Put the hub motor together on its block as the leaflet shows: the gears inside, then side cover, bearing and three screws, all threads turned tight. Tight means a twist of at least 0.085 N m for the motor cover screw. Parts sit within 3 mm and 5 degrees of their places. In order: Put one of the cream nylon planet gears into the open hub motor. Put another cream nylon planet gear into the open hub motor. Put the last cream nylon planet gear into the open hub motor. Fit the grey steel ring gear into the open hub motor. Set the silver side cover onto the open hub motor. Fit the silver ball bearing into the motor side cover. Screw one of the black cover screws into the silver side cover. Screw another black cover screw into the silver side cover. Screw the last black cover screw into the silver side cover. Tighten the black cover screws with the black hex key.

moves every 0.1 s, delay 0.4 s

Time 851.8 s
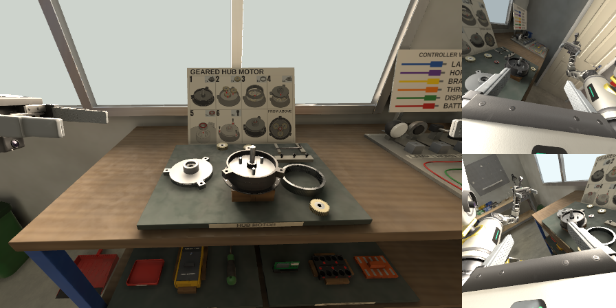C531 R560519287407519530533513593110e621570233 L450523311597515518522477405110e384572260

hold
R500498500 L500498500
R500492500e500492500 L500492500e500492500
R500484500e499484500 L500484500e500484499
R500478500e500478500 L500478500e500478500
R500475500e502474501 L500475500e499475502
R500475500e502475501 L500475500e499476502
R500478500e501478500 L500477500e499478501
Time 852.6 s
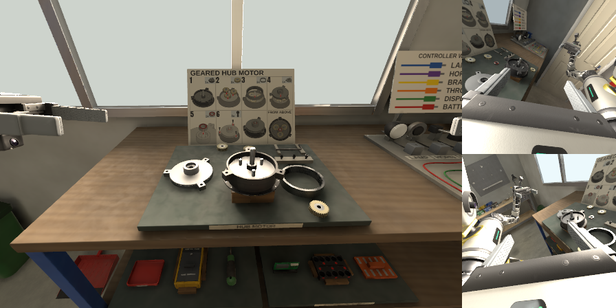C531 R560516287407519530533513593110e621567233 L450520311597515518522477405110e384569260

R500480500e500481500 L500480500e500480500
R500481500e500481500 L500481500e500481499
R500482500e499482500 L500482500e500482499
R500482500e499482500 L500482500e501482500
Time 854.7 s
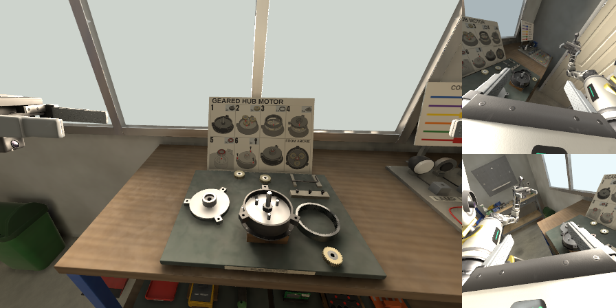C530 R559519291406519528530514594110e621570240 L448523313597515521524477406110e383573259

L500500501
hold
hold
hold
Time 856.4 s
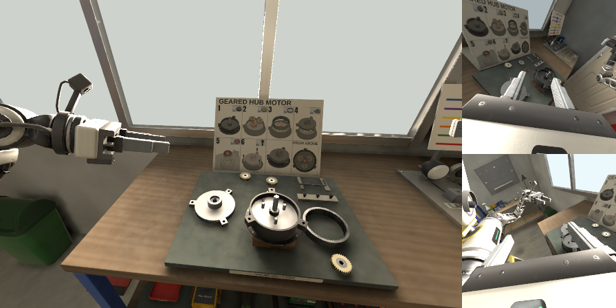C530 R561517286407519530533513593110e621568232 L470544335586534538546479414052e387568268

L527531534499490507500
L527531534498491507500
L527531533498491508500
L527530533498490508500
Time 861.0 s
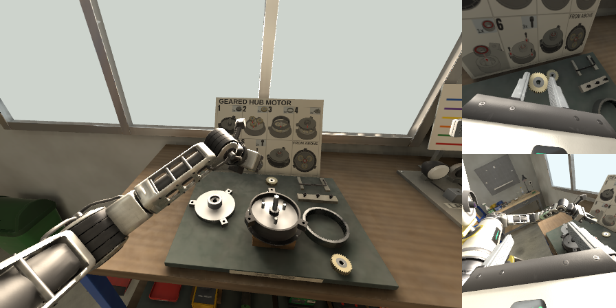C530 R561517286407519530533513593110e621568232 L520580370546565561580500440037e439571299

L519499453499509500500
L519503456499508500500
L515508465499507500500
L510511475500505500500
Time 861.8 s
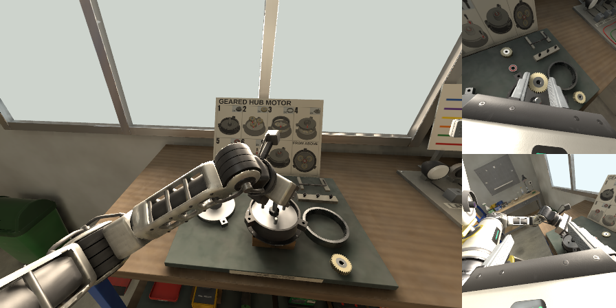C530 R561517286407519530533513593110e621568232 L534577334558566548564501423037e441577295

hold
hold
hold
hold
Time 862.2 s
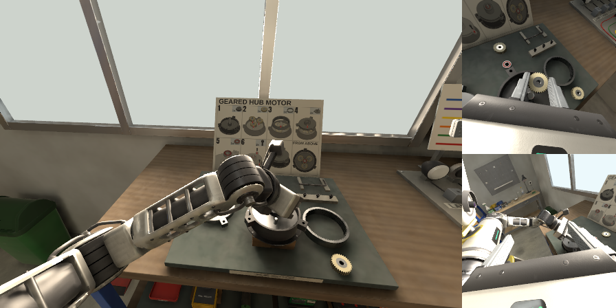C530 R561517286407519530533513593110e621568232 L535580332558566548563500422037e441578295

hold
L499501500
L498501501
L498502502
L499503501
L500504500
L500504500
L500505500
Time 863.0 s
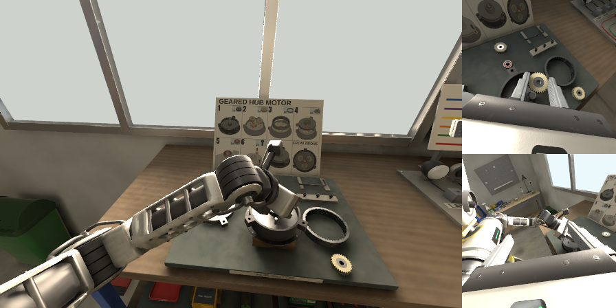C530 R561517286407519530533513593110e621568232 L535580333558566548563500422037e440579294

L500506500
L500506500
L500505500
L500505500
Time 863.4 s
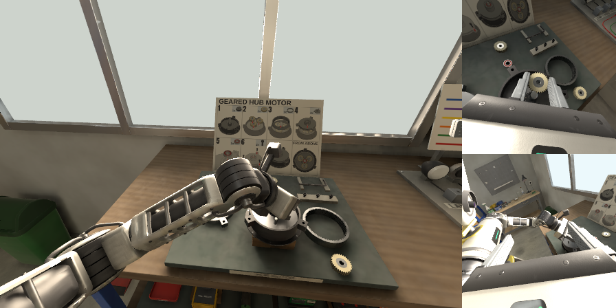C530 R561517286407519530533513593110e621568232 L535582333558566548563500422037e440579294

L500506500
L500505500500501500510
L500502500500501500507
hold
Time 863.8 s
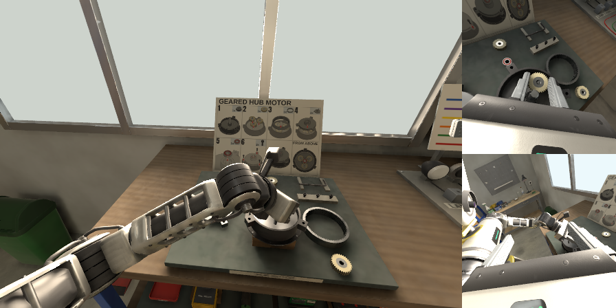C530 R561517286407519530533513593110e621568232 L535584333558566548563500422037e439580293

L500500500
hold
hold
R500506502499501499460 L500495500
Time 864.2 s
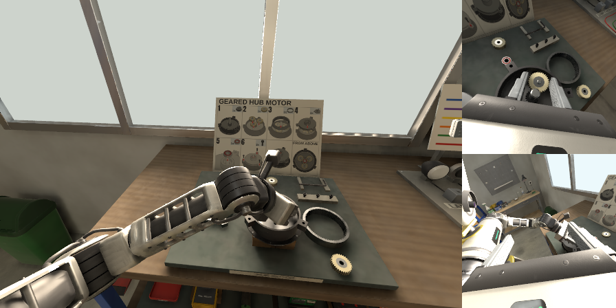C530 R561517286407519530533513593110e621568232 L535586333559566547562500422044e439581292

R500513504498503497460 L500489500
R500524506497505494460 L498480500500499500500
R499535509496508491500 L494474501500498500500
R499544512494510489500 L487472503500498500500
R500549514493511488500 L479473505499497501500
R500552515493512488500 L467476507499495501500
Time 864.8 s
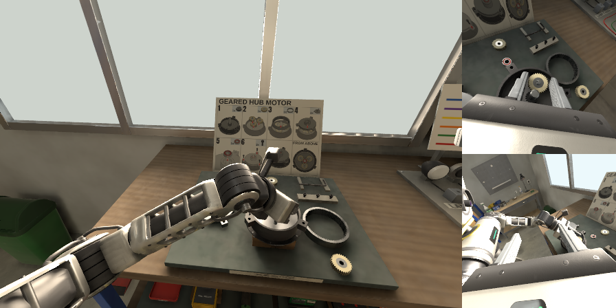C530 R561523287409525534538514592059e620570230 L534581333558566548563500422044e440579294

R499552515493512487500 L459479508499494501500
R499552514493512487500 L454484510499494501500e472496497
R500552514493512487500 L452489510499494501500
R500552515493512487500 L450494510499494501500
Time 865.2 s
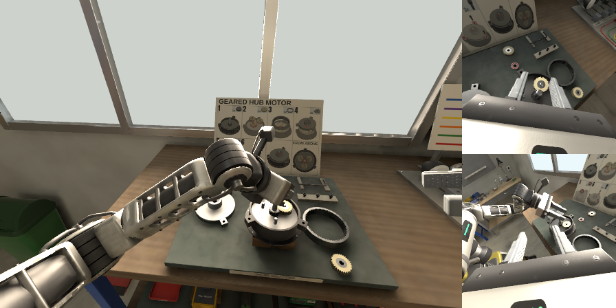C530 R560542292420541543552515584053e618575223 L527570334556566549566500425044e436573297

R500551515493512487500 L450497511499493501500
R500550514494511487500 L450500511498493501500
R500548513494511488500 L450502510498494501500
R500540511495510490500 L452505510499494501500
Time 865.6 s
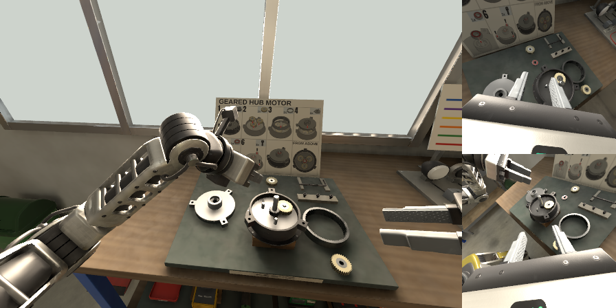C530 R560565299438560551569511571053e618575218 L506564338551568554573500431044e422572295

R500530509496507492500 L456507509499494501500
R501519506497504495500 L464507507499495501500
R500510503499503498500 L474506506500496501500
R500504501 L484505503
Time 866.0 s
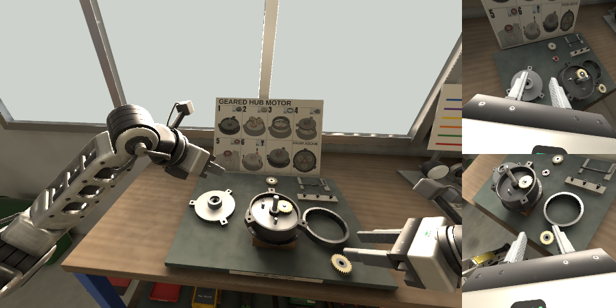C530 R560587305459574553581504558053e619574221 L484564343544569557579499439044e406571287

R500501500 L491503502500499500500
hold
hold
L500500500
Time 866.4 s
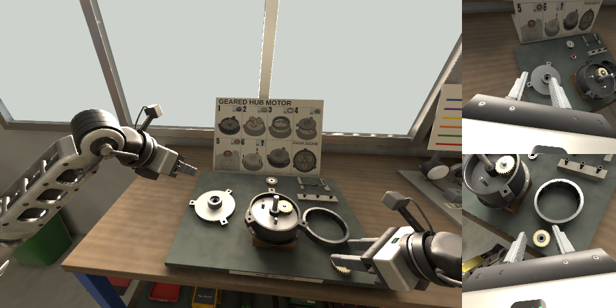C530 R560595307467578553585500553053e617576223 L469567346539570559583500445044e398570281

hold
R500501500499500499500
R501504500
R501507500
R500512499
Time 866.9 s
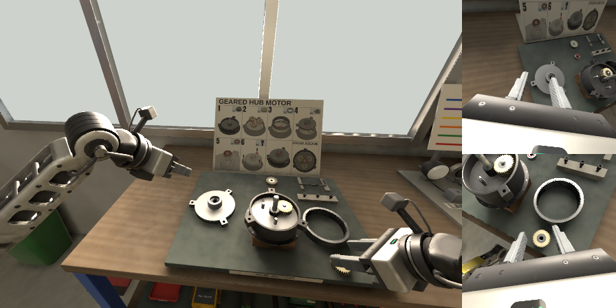C530 R560595307467578553585500553053e617576223 L468567346539570559583500445044e397570280

R500516499
R500513500
R500509500
R500504500
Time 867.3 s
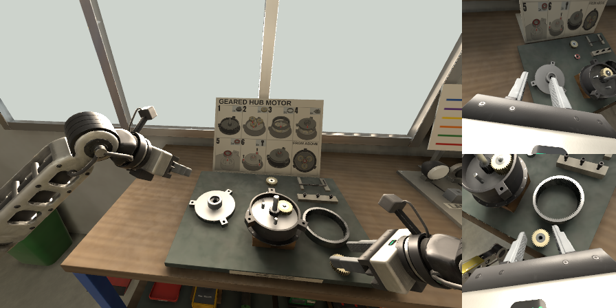C530 R560597307468579552585500553053e617576222 L468567346539570559584500445044e398570280

hold
hold
R500500500500499500473
hold
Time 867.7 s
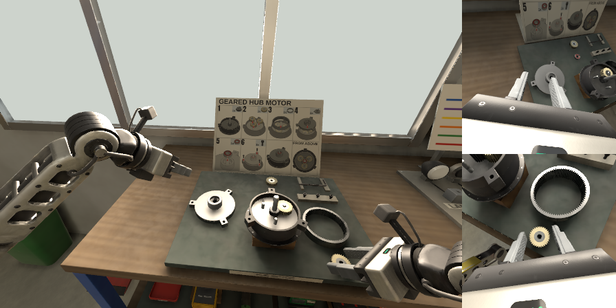C530 R560602307468579552585500553053e616577220 L468567346539570559584500445044e397570280

hold
hold
hold
hold
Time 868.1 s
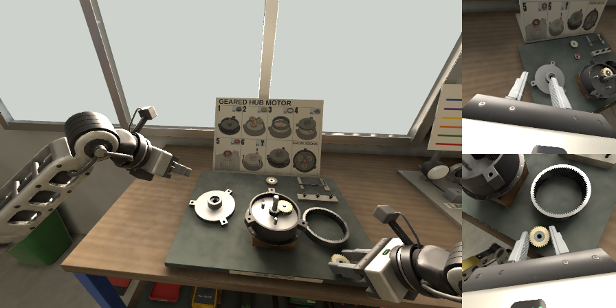C530 R560602307467579552585500553037e616577220 L468567346539570559584500445044e398570280

R500494500500501500500
R499486500500502500500
R496475501500504500500
R491466504500507500500
R482464508500510500500
R474465512500513500500
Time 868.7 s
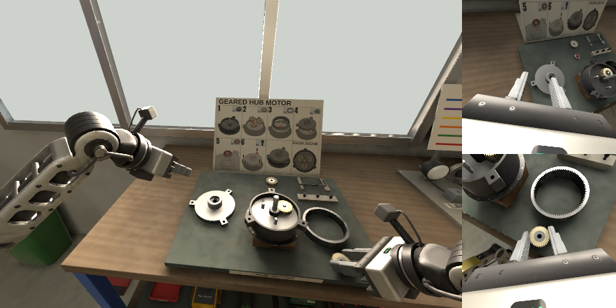C530 R560599307468579552585500552037e616577221 L468567346539570559584500445044e398570280

R466470515499516500500
R460476518499518500500e460500579
R457484519500518500500e462486571
R458491518501518500500e464478559
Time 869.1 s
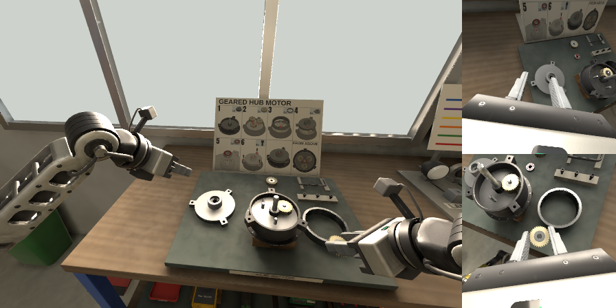C530 R551582311478579557593500536037e612580241 L468567346539570559584500445044e397570280

R464499515501516500500e469479544
R472506512500512500500e477483530
R483509507500507501500e488489515
R493508503500504501500e497495505
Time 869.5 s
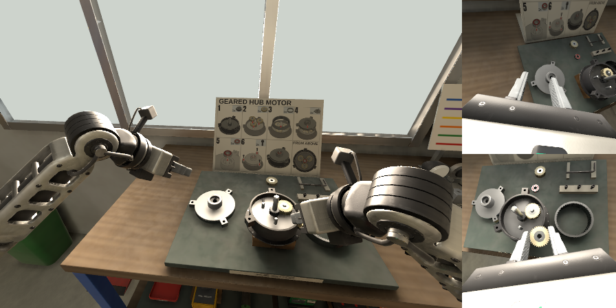C530 R534576318493579561599500512037e595575272 L468567346539570559584500445044e398570280

R498505501e500498501
hold
hold
hold
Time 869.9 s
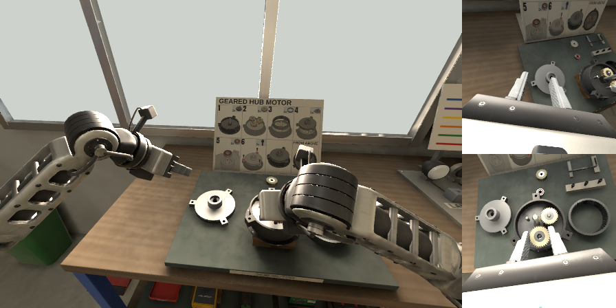C530 R526579322501579561600500498037e588570280 L468567346539570559584500445044e398570280

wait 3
R500501500
R500502501e502497500
R500504502e504494501
R500505501e505493501
R500505500e505495500
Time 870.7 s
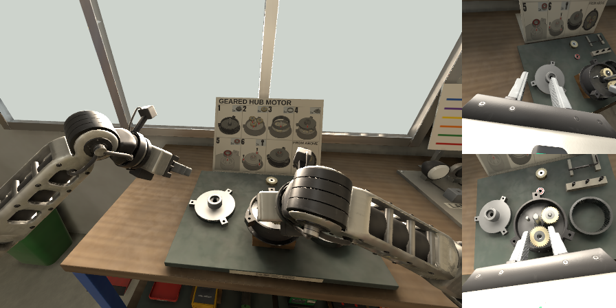C530 R526580322501579561600500498037e588570280 L468567346539570559584500445044e398570280

R500505500e504495500
R500506500e504495500
R500505500e504495500
R500505500e504495500
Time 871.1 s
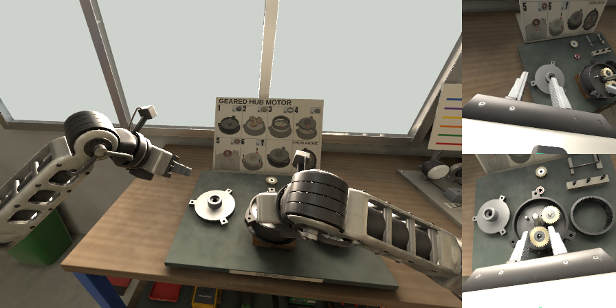C530 R526582322501579561600500498037e590567280 L468567346539570559584500445044e398570280

R500505500e504495500
R500504500500500500510e503496500
R500502500500500500507
hold
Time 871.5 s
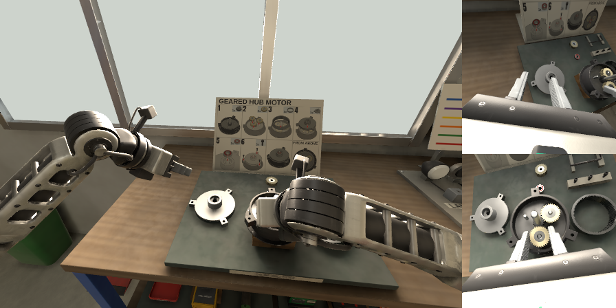C530 R526584322501579561600500498037e592565280 L468567346539570559584500445044e398570280

hold
hold
hold
R500495500e500494503
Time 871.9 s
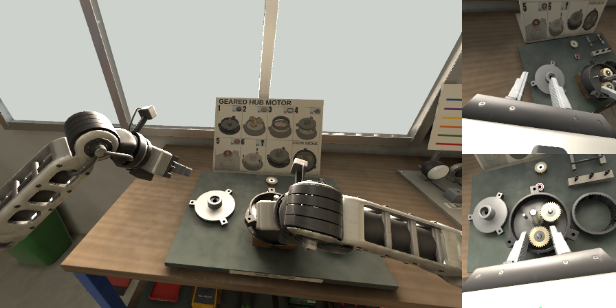C530 R526586322501579561600500498044e593565280 L468567346539570559584500445044e398570280

R500489500e501489505
R500482502500498500500e503480507
R501477506501496500500e507474506
R503477514502494500500e510471503
R504479523502491500500
R505484533502488500500
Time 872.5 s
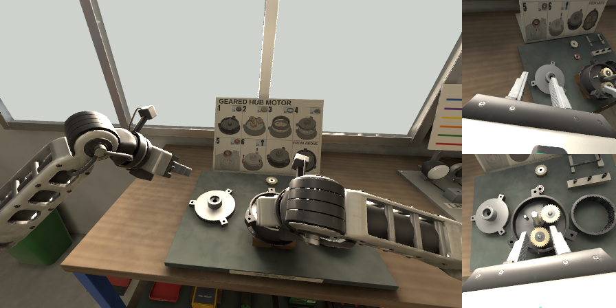C530 R526580323500579561600500500044e594559282 L468567346539570559584500445044e398570280

R506489541503485501508
R508496545504483501500
R508503546505483501500
R508510546505483502500
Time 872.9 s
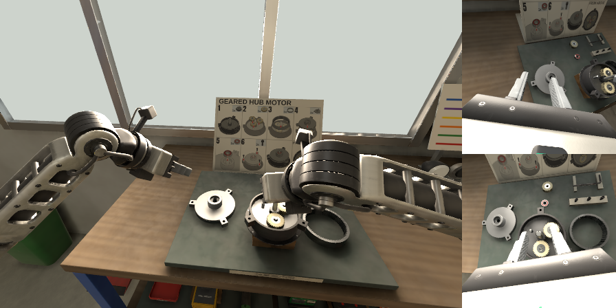C530 R527572333492577563599500512044e599550282 L468567346539570559584500445044e398570280

R508516546504483502500
R508521544504484502500
R506526540504484502500
R506530536503485502500
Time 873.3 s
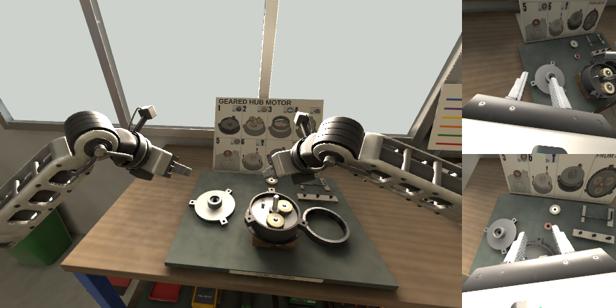C530 R530573353475573563593500537052e602551279 L468567346539570559584500445044e398570280

R505532532503487502500
R503529524503490502500
R502523516502493501500
R501515509501496500500
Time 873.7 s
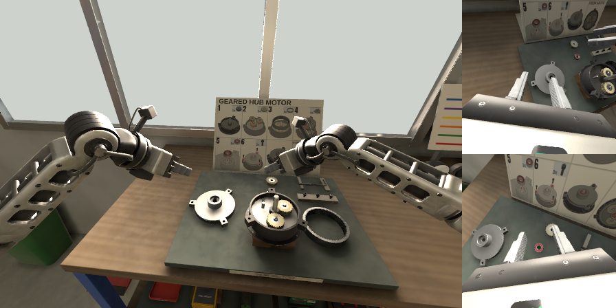C530 R534585373456569558580500560052e598555281 L468567346539570559584500445044e398570280

R500510504500498500500
hold
hold
R500500500
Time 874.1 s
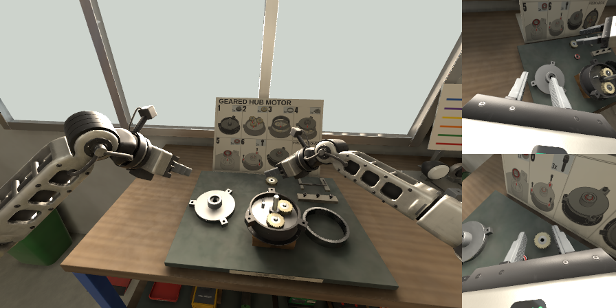C530 R535593379450567555574500567052e592559283 L468567346539570559584500445044e398570280

hold
R500501500
R500504499
R500508498
R500512499501500501500
R500516499
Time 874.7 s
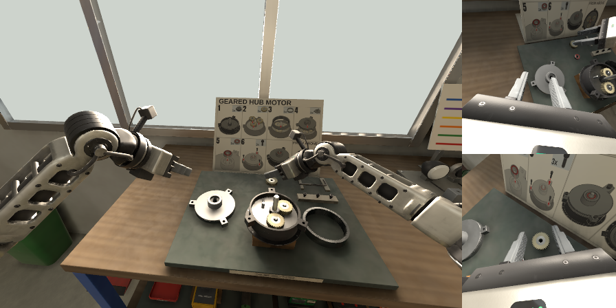C530 R535594380450567555573500568052e592560284 L468567346539570559584500445044e398570280

R500514499
R500508500
R500504500
hold
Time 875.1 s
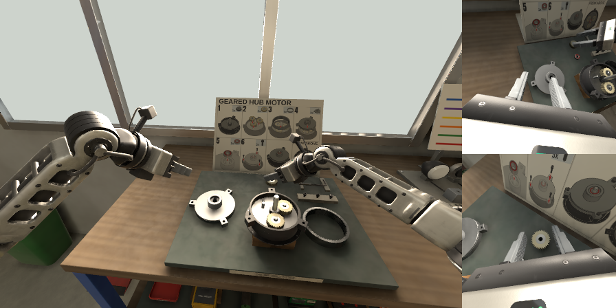C530 R535598379449566555573500568052e592562282 L468567346539570559584500445044e398570280

hold
R500500500500500500474
hold
hold
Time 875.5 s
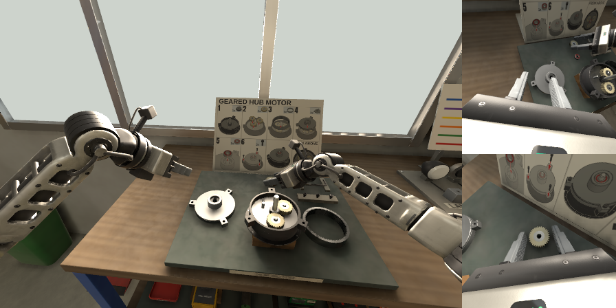C530 R535602379449566555573500568052e591563282 L468567346539570559584500445044e398570280

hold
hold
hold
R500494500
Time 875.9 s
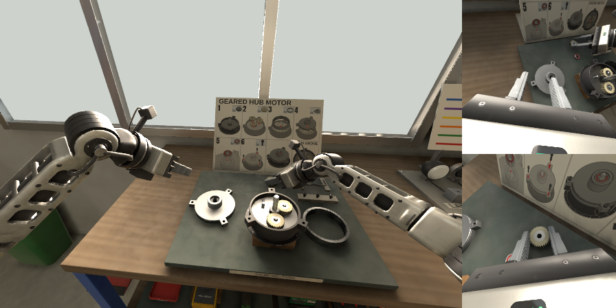C530 R535602379449566555573500568037e591563282 L468567346539570559584500445044e398570280

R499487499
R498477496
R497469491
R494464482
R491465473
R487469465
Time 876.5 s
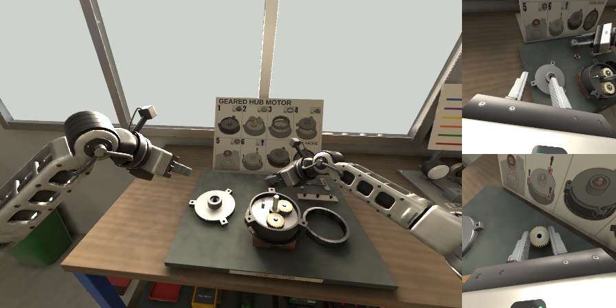C530 R535598378449566555573500568037e593561282 L468567346539570559584500445044e398570280

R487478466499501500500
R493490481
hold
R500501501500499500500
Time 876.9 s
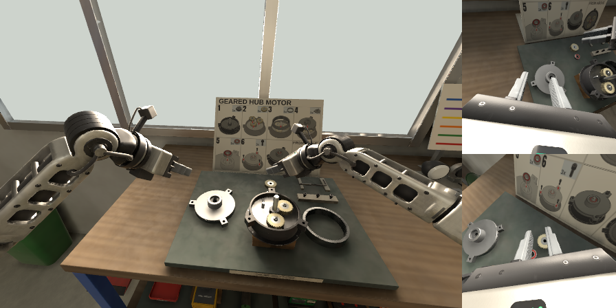C530 R532582369449566556574500568026e601556279 L468567346539570559583500445044e398570280

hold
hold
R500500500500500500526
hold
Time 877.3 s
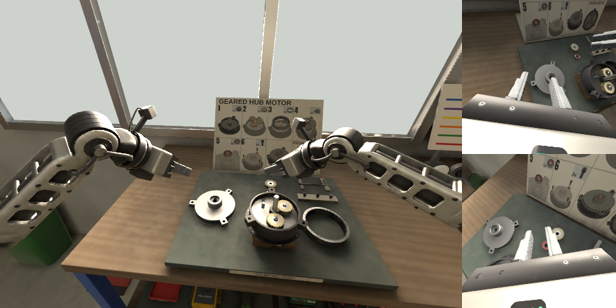C530 R529578362450566556574500567026e603555278 L468567346539570559584500445044e398570280

hold
hold
hold
hold
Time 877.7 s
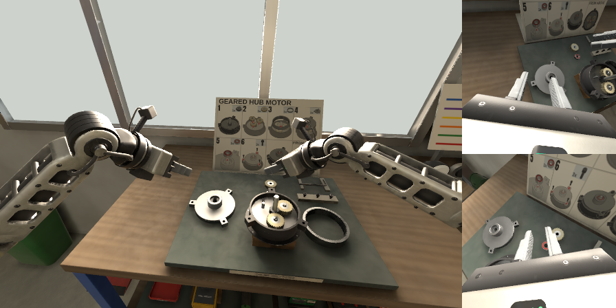C530 R529578362450566555574500567052e603555277 L468567346539570559584500445044e398570280

R501503503
R502506506500498500500
R503511512500496500500
R506515518500496500500
R507521520500495500500
R506523520500494500500
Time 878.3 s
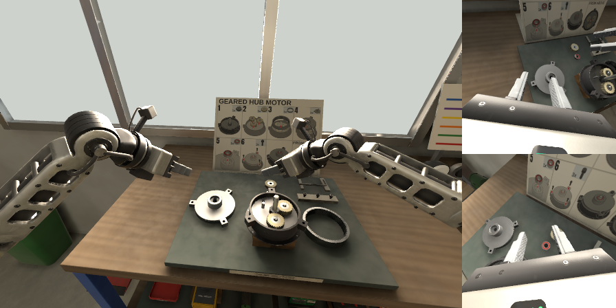C530 R529579363450566555574500568052e602555278 L468567346539570559584500445044e398570280

R504521516500495499500
R503518510500497499500
R502512505
R502507503500499500500
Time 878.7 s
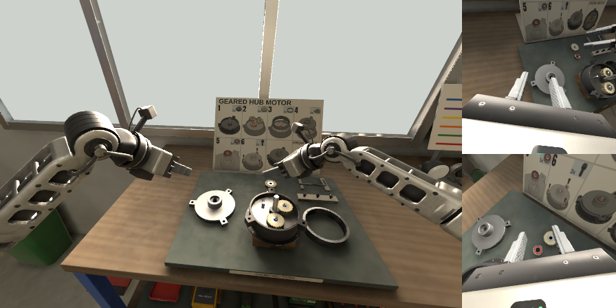C530 R532587371445566551568500573052e597558281 L468567346539570559584500445044e398570280

hold
hold
hold
R500504499
